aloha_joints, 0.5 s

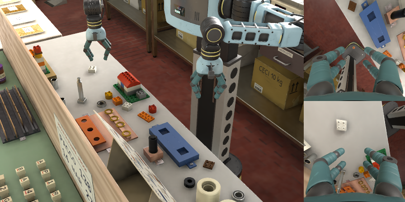R joints 102 75 -110 126 -92 78 91, 388 -270 116, 3 5 -100, -76 65 1, 45, tips 18 -30 131, 19 31 131, -19 30 131, -19 -30 131. L joints 91 81 -83 123 -86 96 -7, 384 321 195, 0 0 -100, 65 -76 0, 44, tips 19 30 131, 19 -30 131, -19 -30 131, -19 30 131. Torso joints 757. Base. Camera 1256 957 899, -57 -59 -57, -71 70 -2
[1.591, 1.421, -1.454, 2.153, -1.494, 1.682, -0.126, 0.39, 0.019, 0.030, 0.131, 0.019, -0.030, 0.131, -0.019, -0.030, 0.131, -0.019, 0.030, 0.131, 1.776, 1.312, -1.924, 2.193, -1.606, 1.356, 1.584, 0.40, 0.018, -0.030, 0.131, 0.019, 0.031, 0.131, -0.019, 0.030, 0.131, -0.019, -0.030, 0.131, 0.757, 0.000, 0.000, 0.000]

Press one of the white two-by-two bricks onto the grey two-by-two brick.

[1.591, 1.420, -1.454, 2.152, -1.495, 1.682, -0.126, 0.40, 0.019, 0.031, 0.131, 0.019, -0.030, 0.131, -0.019, -0.031, 0.131, -0.019, 0.031, 0.131, 1.670, 1.387, -1.973, 2.064, -1.702, 1.291, 1.534, 0.40, 0.018, -0.030, 0.131, 0.019, 0.031, 0.131, -0.019, 0.029, 0.131, -0.019, -0.030, 0.131, 0.757, 0.000, 0.000, 0.000]
